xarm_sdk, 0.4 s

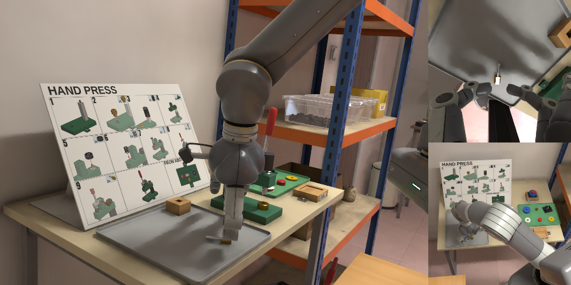R 507 129 41, 1 -14 -99, 8 -99 14, 27, tips 0 -27 158, 30 124 157, 0 23 160, -30 125 157. Camera 508 816 343, 6 -98 -21, -99 -8 9
arm.set_servo_cartesian([507.5, 129.4, 40.5, 172.2, 0.3, 4.3])
arm.set_gripper_position(151)
arm.move_thumb(0.0, -27.0, 158.3)
arm.move_index(30.3, 124.0, 157.2)
arm.move_middle(0.0, 23.3, 160.4)
arm.move_ring(-30.3, 124.6, 156.9)

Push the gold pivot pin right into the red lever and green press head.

arm.set_servo_cartesian([506.5, 130.5, 17.3, 171.9, -0.1, 6.3])
arm.set_gripper_position(142)
arm.move_thumb(0.0, -26.0, 158.3)
arm.move_index(30.3, 124.1, 157.0)
arm.move_middle(0.0, 23.6, 160.6)
